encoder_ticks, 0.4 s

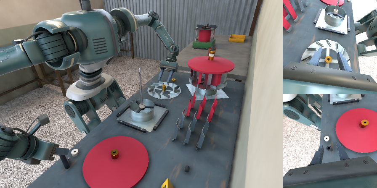R joints 103 117 -123 112 -67 84 -109, 193 -412 107, -11 60 -79, 98 18 0, 41. L joints 39 90 -77 116 -47 47 -101, 283 273 79, -1 -75 -67, -100 1 0, 49. Torso joints 406. Base. Camera 663 -596 561, -46 72 -52, 86 51 -6
3224,3379,654,3325,1291,3000,810,41,2494,3076,1169,3366,1518,2578,902,49,406,0,0,2048

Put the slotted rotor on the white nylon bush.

3224,3379,654,3325,1290,3000,810,41,2478,3068,1157,3336,1537,2569,861,49,406,0,0,2048
